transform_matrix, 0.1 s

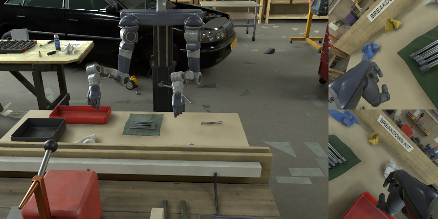R 448 -358 932, 0 0 -100, 99 17 0, 9, tips 18 30 106, 18 64 107, 6 43 74, -10 41 65, -22 39 59. L 434 102 885, 0 0 -100, -100 -5 0, 12, tips 17 -28 106, 17 -67 108, 6 -44 74, -10 -40 66, -21 -39 60. Base. Camera 2168 138 1744, -90 -5 -43, -5 100 -1
right matrix: -0.172 0.985 0.001 0.448 0.985 0.172 0.005 -0.358 0.005 0.001 -1.000 0.932; gripper: 0.009; thumb: 0.018 0.030 0.106; index: 0.018 0.064 0.107; middle: 0.006 0.043 0.074; ring: -0.010 0.041 0.065; little: -0.022 0.039 0.059
left matrix: 0.052 -0.999 0.002 0.434 -0.999 -0.052 0.001 0.102 -0.001 -0.002 -1.000 0.885; gripper: 0.012; thumb: 0.017 -0.028 0.106; index: 0.017 -0.067 0.108; middle: 0.006 -0.044 0.074; ring: -0.010 -0.040 0.066; little: -0.021 -0.039 0.060
base: 0.000 0.000 0.000

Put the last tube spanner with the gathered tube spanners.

right matrix: -0.172 0.985 0.000 0.448 0.985 0.172 0.005 -0.358 0.005 0.001 -1.000 0.932; index: 0.018 0.063 0.107; little: -0.021 0.039 0.059
left matrix: 0.078 -0.997 0.001 0.429 -0.997 -0.078 0.002 0.145 -0.001 -0.001 -1.000 0.884; ring: -0.010 -0.040 0.065
